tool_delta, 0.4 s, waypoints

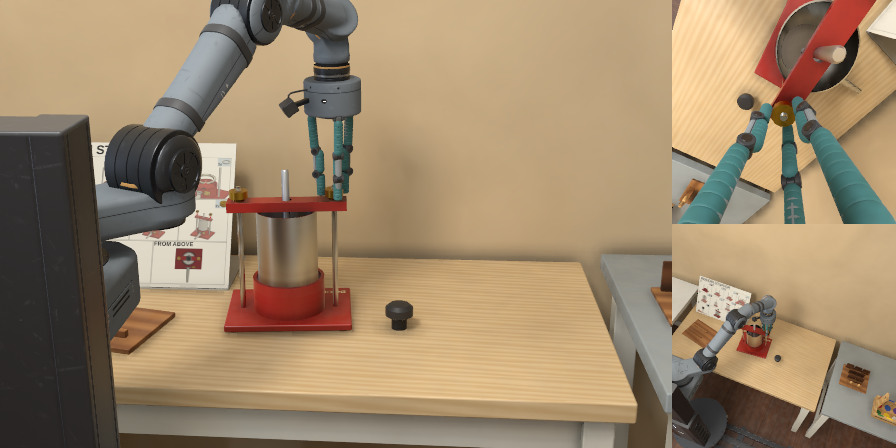R -9 479 1664, 1 100 0, -96 1 28, 34. Base. Camera 723, 0 31 95, 100 1 0

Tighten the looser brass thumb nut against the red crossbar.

R500500500500500541491
